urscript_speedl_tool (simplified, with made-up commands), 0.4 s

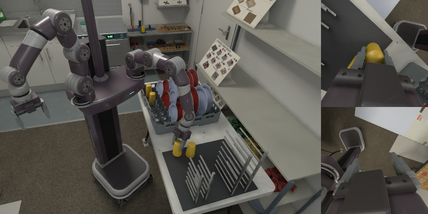R -530 638 644, -1 100 0, -70 -1 -72, 94. L 129 973 794, -21 95 -22, -71 0 70, 48. Base. Camera 1083, 2 65 76, 100 -3 0

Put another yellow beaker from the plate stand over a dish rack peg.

right: speedl(in_tool([0.000, 0.000, 0.000, 0.00, 0.00, 0.00]), a=5)
right: rq_move(0)
left: speedl(in_tool([0.044, 0.002, -0.141, 0.00, 0.01, 0.00]), a=5)
left: rq_move(151)
set_base([0.000, 0.000, 0.000])
